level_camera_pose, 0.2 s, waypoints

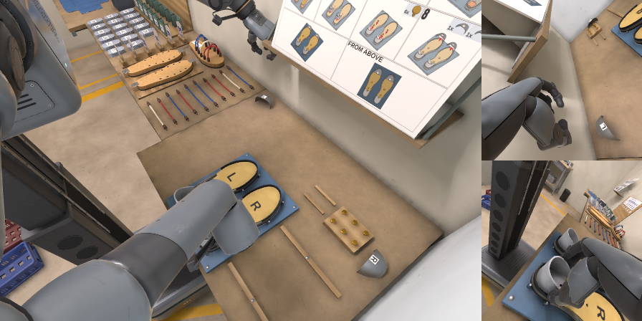R -113 615 250, -1 100 0, -57 0 82, 50, tips 17 12 124, 26 78 125, 6 78 125, -14 42 57. L 54 473 796, 15 98 15, -80 3 60, 12, tips 17 -26 107, 26 -66 109, 6 -44 75, -13 -40 66. Base. Camera 1529, -5 79 60, 100 6 0
R472654313499600500443500582050t500500500i500500500m500500500r500500500 L514618449515598515420503560012t500500500i500500500m500500500r500500500 B500500500

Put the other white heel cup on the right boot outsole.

R472654313500600500443500582055t500497500i500503500m500503500 L514618449515598514421503561012r500500499
